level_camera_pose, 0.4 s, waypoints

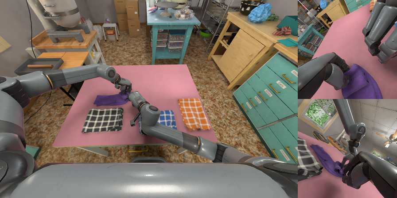R -105 515 353, -27 85 44, -46 -52 72, 6, tips 17 35 123, 25 59 125, 6 58 125, -14 59 121. L -165 556 455, -14 98 -14, -71 -20 -68, 2, tips 17 -42 121, 25 -60 124, 6 -61 124, -13 -56 121. Base. Head 0 54. Camera 695, 0 81 58, 100 0 0
R474629338473585544454448572006t500500500i500500500m500500500r500500500 L459639364486598486429480432002t500500500i500500500m500500500r500500500 B500500500 E500500

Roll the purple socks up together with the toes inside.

R474629338473585544454448572007i500499500 L458636363498600498427497432000t504476488i499518493m500510496 E500499
